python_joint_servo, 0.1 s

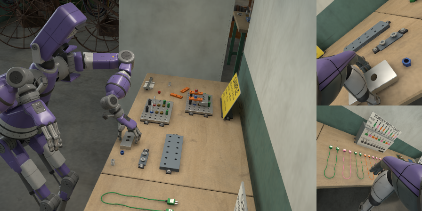R joints 144 93 -76 124 -98 102 -132, 375 -406 318, 0 0 -100, 92 -38 0, 96, tips 15 -12 123, 21 106 124, 4 106 125, -13 107 122. L joints 121 35 -119 124 40 -77 113, 467 92 17, 0 0 -100, -99 -17 0, 70, tips 15 -5 125, 24 -89 125, 7 -89 126, -10 -40 66. Torso joints 426. Base. Camera 963 -1136 954, -24 84 -48, 95 31 7
right.servo_j([2.507, 1.617, -1.326, 2.161, -1.703, 1.776, -2.301])
right.gripper.move(0.096)
right.move_thumb(0.015, -0.012, 0.123)
right.move_index(0.021, 0.106, 0.124)
right.move_middle(0.004, 0.106, 0.125)
right.move_ring(-0.013, 0.107, 0.122)
left.servo_j([2.104, 0.611, -2.079, 2.161, 0.695, -1.339, 1.969])
left.gripper.move(0.070)
left.move_thumb(0.015, -0.005, 0.125)
left.move_index(0.024, -0.089, 0.125)
left.move_middle(0.007, -0.089, 0.126)
left.move_ring(-0.010, -0.040, 0.066)
torso.move(0.426)
base.move(0.000, 0.000, 0.000)

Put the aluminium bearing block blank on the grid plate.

left.gripper.move(0.062)
left.move_thumb(0.015, -0.007, 0.125)
left.move_index(0.024, -0.084, 0.125)
left.move_middle(0.007, -0.084, 0.126)
left.move_ring(-0.010, -0.040, 0.065)
